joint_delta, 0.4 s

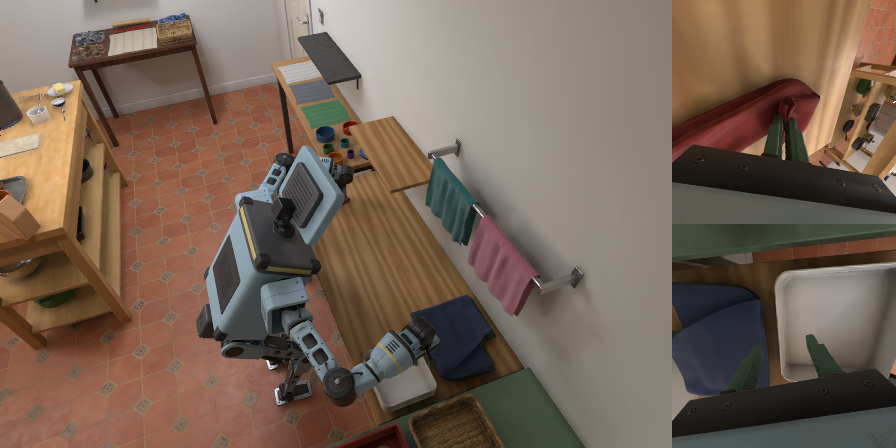R joints 114 83 -73 101 -92 91 -83, 477 -514 891, 14 0 -99, -97 -18 -14, 60. L joints 118 64 -98 89 93 -110 -82, 426 470 790, -52 16 -84, -80 25 55, 6. Torso joints 317. Base. Camera 17 -1094 2349, 19 65 -73, 94 -33 -4

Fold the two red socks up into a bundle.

L502497501499496497503512 B500500500
